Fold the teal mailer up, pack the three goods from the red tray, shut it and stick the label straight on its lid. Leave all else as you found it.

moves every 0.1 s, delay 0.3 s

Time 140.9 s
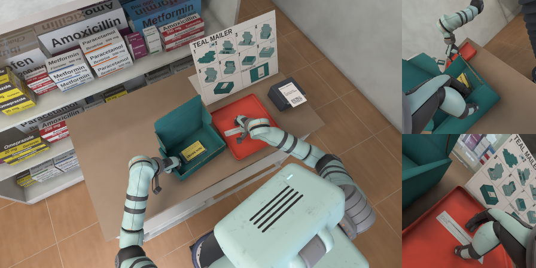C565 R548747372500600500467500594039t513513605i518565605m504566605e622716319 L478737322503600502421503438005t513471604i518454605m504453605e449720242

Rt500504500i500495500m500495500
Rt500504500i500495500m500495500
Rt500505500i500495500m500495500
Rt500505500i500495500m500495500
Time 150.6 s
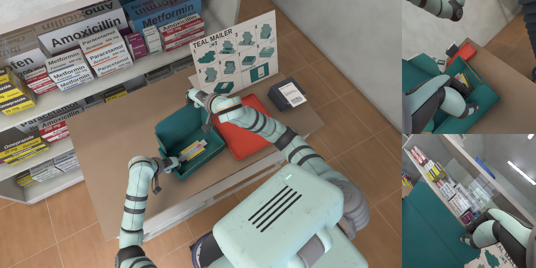C565 R496683366471591529436459565000t514533604i518543606m505542604e581700338 L478737322503600502421504438005t513471604i518454605m504453605e449720242

R512507485513499513500
R512509485513499513500
R512512486513500513500
R510514488513500513500
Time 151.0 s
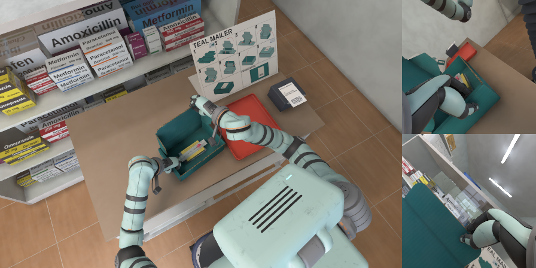C565 R499684363455577546446436555000t514534604i518543606m505543604e591709332 L478737322503600502421504438005t513470604i518454605m504453605e449720242

R508516490513500513500m499488492
R506519493513500513500
R503522497512500513500e510522463
R498523504512500512500t505534479i496473485m500486492e498520463
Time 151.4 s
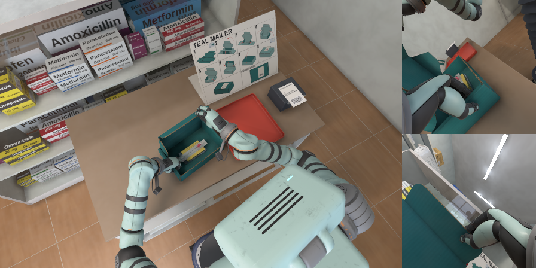C565 R503687357443559558459419542000t514534604i518544606m505543604e603720322 L478737322503600502421504438005t513470604i518454605m504453605e449720242

R493523509510500510500
R494518507505499505500
R496511504
R497508503t506536477i497476486m501487493
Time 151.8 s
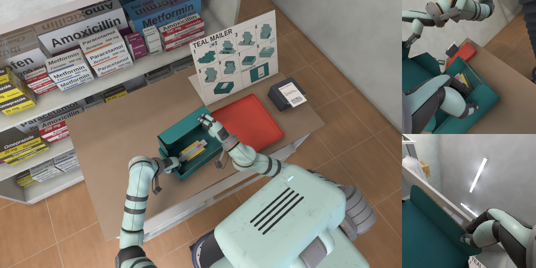C565 R505693355434534567477406524000t514535604i518544606m504544604e606729306 L478737322503600502421504438005t513470604i518453605m504453605e449720242

R496509504t504529485i497481491m501490495
R495511505t501510496i499493497m500496498
R494512505498500499500t500499500i500499500m499500500
R494513505t499498500i499500500m500500499
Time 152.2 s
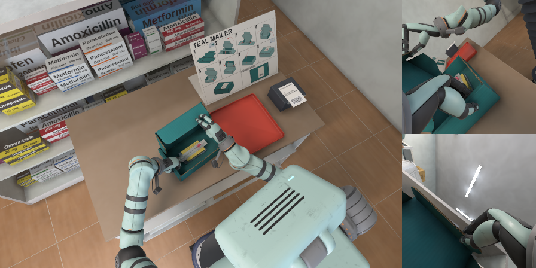C565 R503698357431523569484403516000t513533605i518543606m503544604e603732300 L478737322503600502421503438005t513470604i518454605m504453605e449720242

R494513507i500499500m500498499
R494512508t500502499i500499499m500498499
R494511508t500500499i500502499m500500499
R496507505t500495499i500507497m500507499
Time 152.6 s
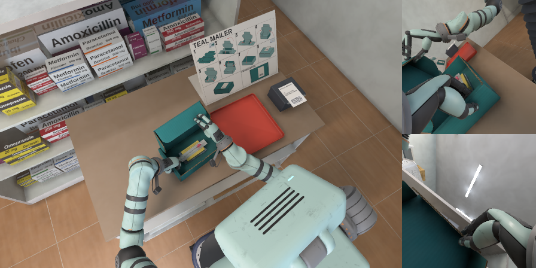C565 R501702359432523569484403516006t513528605i518546607m503548605e602732299 L478737322503600502421503438005t513470604i518454605m504453605e449720242

R499502501t501492498i500517496m501512498
R504493495498500499500i500519495m501513499
R509483490498500498500t500496500i499516496
R509476490496500496500i499507499m500504501
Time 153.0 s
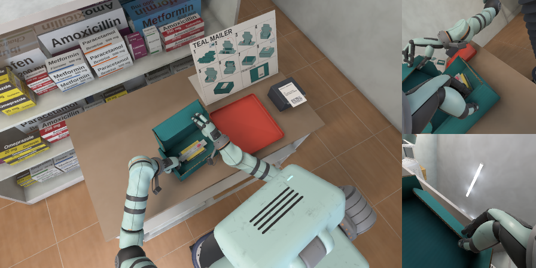C565 R499706362432523569483403516011t512525605i518547607m503552605e600732301 L478737322503600502421503438005t513470604i518454605m504453605e449720242

R506472493494500494500i500496502 Lt500488496i499507498m500506498
R504472494492500492500t500501500i500492503m500498501 Lt500496499i500502499m500502499
R505473493490500491500i500492502m500496500 Lt500501500i500499500m500499500
R506474491489500490500i500495501m500494500 Lt500501500
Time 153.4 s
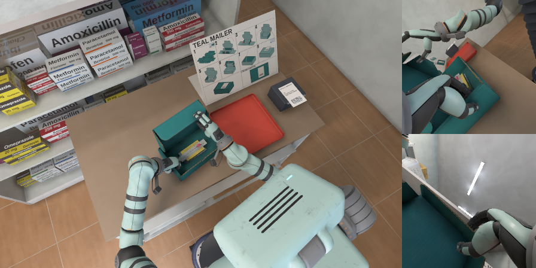C565 R501702359432527568481404519034t513519604i518567602m504565604e602732300 L478737322503600502421503438005t513470604i518453605m504453605e449720242

R506476489490500490500 Lt500499500
R504486492494499494500 Lt500500499
R502495497 Lt500503500i500496500m500496500
Lt500509500i500489500m500489500
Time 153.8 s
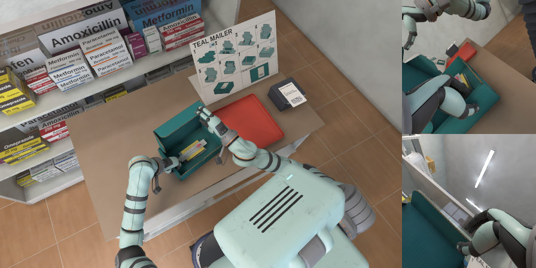C565 R504690356437544564469410531029t513519604i517560605m504563605e604725314 L478737322503600502421503438007t513472604i518452605m504452605e449720242

Lt499509500i500489499m499489499
Lt499505501i500494500m499494500
L501498499t499500500
hold
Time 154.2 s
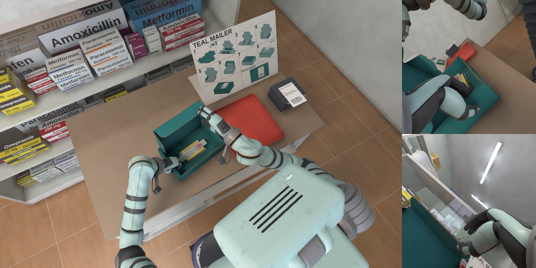C565 R505686354440553560463415538027t513520604i518559605m504559605e602723317 L478737322503600502421503438014t513475604i518448605m504448605e449720242

hold
hold
R498493500495499495500 L500482498500496500500t500502501i500498500m500498500
R496487500490498490500t500498500i500503500m500502500 L500469496501493499500t500503501i500497500m500497500
R494486499489497488500 L497478493505496495500t500505500i500495500m500495500
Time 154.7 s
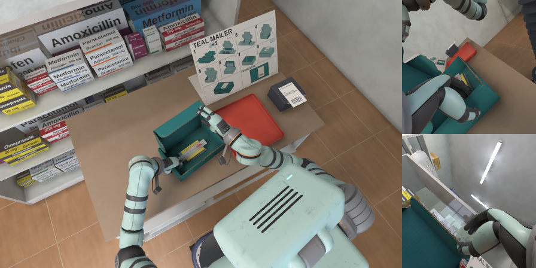C565 R505686354440553560463415538027t513520604i518559605m504559605e602723317 L478737322503600502421503438024t512479604i518442605m503442605e449720242

R493487500489496488500t500498500i500502500e477480523 L495492491508501490500t500502500i500498500m500498500
R492489501489497488500e476479521 L493498490510504488500t500505500i500496500m500496500
R491491501489497487500t500497500i500502500m500503500 L493500490512504487500t501502500i500499500m500499500
R490492501490497487500t500497500 L494500492511503486500t501506500i500494500m500494500e516515482
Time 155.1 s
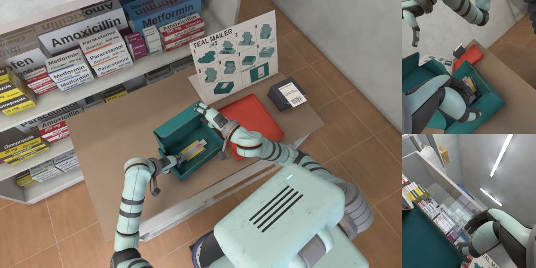C565 R503682354447569549450427547030t513518604i518561605m504561605e596718323 L477729321508599507426511434031t512482605i518439606m503438605e446718240

R489494502490497488500i500502500 L494501493510502487500t500501500i500499500m500499500
R488497502489497488500 L495502494510500488500t500506500i500494500m500494500
R487498503489498487500t500497500i500503500m500502500 L496503496509500489500t500502500i500499500m500499500
R485499503490498487500t500496500i500504500m500504500 L497506496508500490500t500507500i500493500m500493500
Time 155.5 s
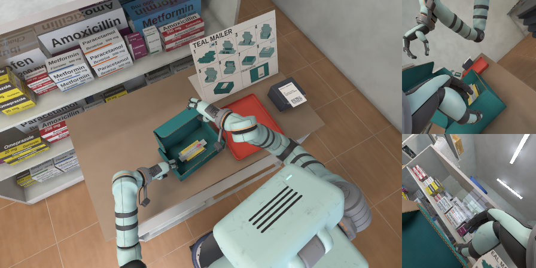C565 R499680354460585535435447554035t513516604i518563605m504563605e584709331 L475729317529593522427536442039t513486605i518435606m503435606e451724231

R483501505491497488500 L497508496508500490500t500502500i500498500m500499500
R484503506490497488500 L498511497508500491500t500506500i500493500m500494500
R486506507490498487500 L499514498507500492500t500506500i500494500m500494500
R488513507491499487500 L501515499504500495500
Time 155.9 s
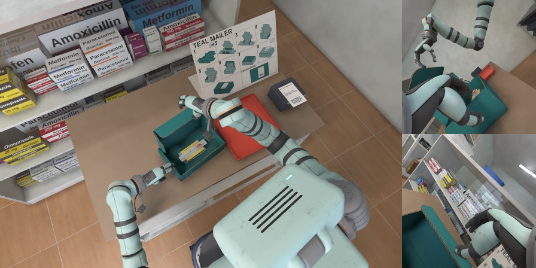C565 R493680356477595518425470559041t513513604i518566605m504566605e573699335 L473731316544583535435556448048t513491605i518430606m503430606e457729226

R491518507492499488500 L501515499502500498500
R496512505495499493500 L501509499
Li499503500
R501499500 Lm500505500
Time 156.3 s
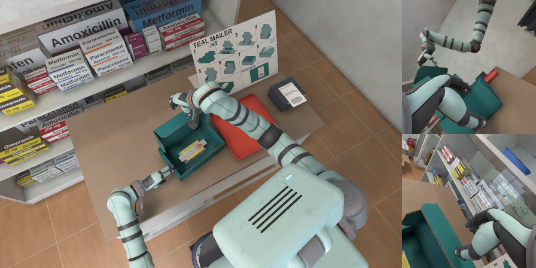C565 R487685359496600503419495559043t512511604i518567605m504568605e564690337 L473737316552574542442567454061t512497605i518423606m503423605e463732224

Li500506500m501506500
Li500507501m501507501
Li500508501m501508501
R503502497 Li500509501
R508509491 Lm500509500
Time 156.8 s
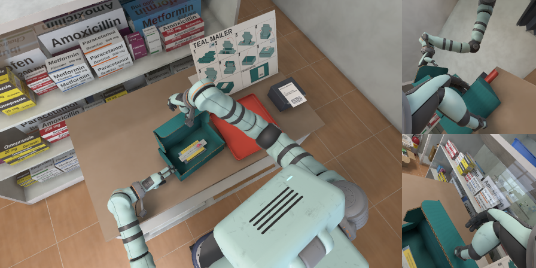C565 R486688359500600500419500559043t512511604i518567605m504568605e562689337 L473738315553573543443568455066t512498605i518419605m503419605e464732223

R510516488 Li500510501m500509500
R510519489 Lm500510500
R508520491498500498500 Li500510501
R506521493497500496500 Li500511501m501510501
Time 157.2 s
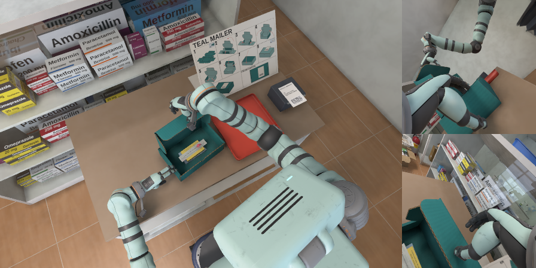C565 R488691357500600500419500559043t513511604i518567605m504568605e564691336 L473738316553573543443568455065t512498605i518420605m503420605e464732223

R506521493496500494500
R507520491495500493500
R509519489498500498500e506516492 Li499511501m501510500
R512518486504500506500
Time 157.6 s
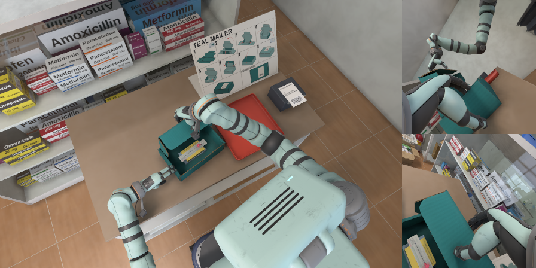C565 R491699353503600498419503559043t513511604i518567605m504568605e568698334 L473738316553573543443568455063t512498605i518422605m503422605e464732224

R513518485507500510500 Lm500511500
R512519487508500511500 Li500512501
R510520489508500511500i500498500
R510521489509499512500t500503500 Lm501510500
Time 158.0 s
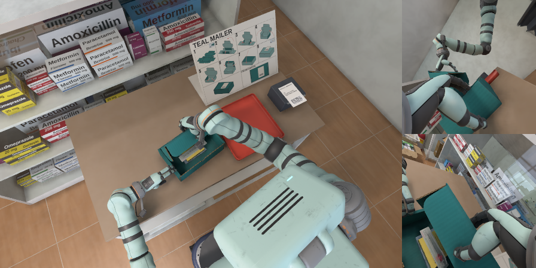C565 R495709348502600499419503559046t513510604i518569605m504568605e572705331 L473738316553573543443569455063t512498605i517422605m504422605e464732224

R510521490510499514500t500504500
R509520491510499514500i500499500
R509519490509498512500t499504500
R510518488506498509500 Li500512500
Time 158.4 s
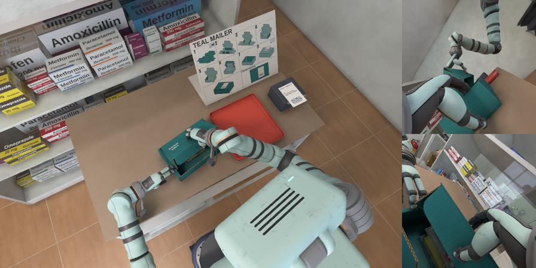C565 R499717343484598512420480557047t513508604i518569605m504568605e585717323 L473737316553573543443569455062t512498605i518423606m503423605e464732224

R509513489501500502500t500502500i500498500
R506505492495502493500t501500500i500498500m500498500
R502500495491502487500t500499500i500499500m500499500
R501499497490502485500t500498500i500501500 Li500511500m501510499
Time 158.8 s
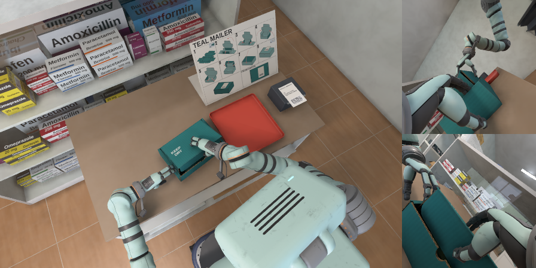C565 R503725338469593521424462553050t513508604i518571605m503570605e600725315 L473737316553573543443569455062t512498605i518423606m503423605e464732224

R501499498490501485500
R500500499489499485500m500499500
R500501499489498485500
R500502499490497486500
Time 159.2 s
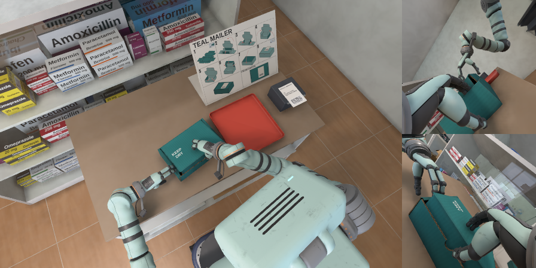C565 R505726336487599510421484559051t513507604i518571605m503571605e594725314 L473737316553573543443569455062t512498605i518424605m504424605e464732224

R501505500492496487500m501498500
R501509500493495489500
R501509500495496493500
hold
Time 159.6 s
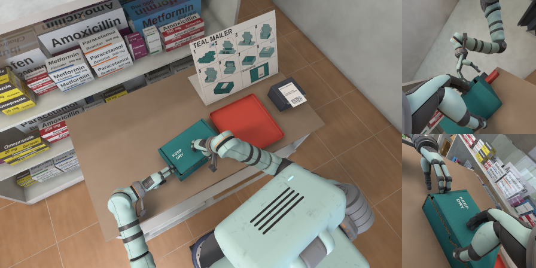C565 R506727335509599494418511556052t513507604i518571605m503571605e583722317 L473737316553573543443569455062t512498605i518424605m504424605e464732224

R501503500m499500500 Li499511500m500509500
hold
Ri501499501
hold
Ri501498501
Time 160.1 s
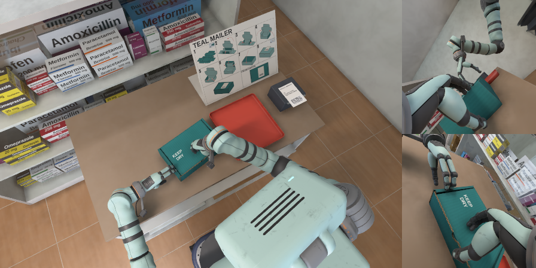C565 R506729335517598489417520552051t513507604i517572605m504570605e580720318 L473737316553573543443569455062t512498605i518424605m504424605e464732224

R502497500501500503500 L500497500e500500502
R504484500504500510500 L500482499i500511501e495498502
R505475501506501515500i500499500m500501500 L503470503496496504500t500499500i500504500m500503500
R506477501506501517500i500501499 L510467510493492507500t500494500i501500500m500499500
R506483501506501517500t499501500i500502499m500499500 L514472514492489509500t501489500i500503500m500501500
R504487503506501517500t500502500i500501500 L514478517491488510500t500498500i500499500m499500500
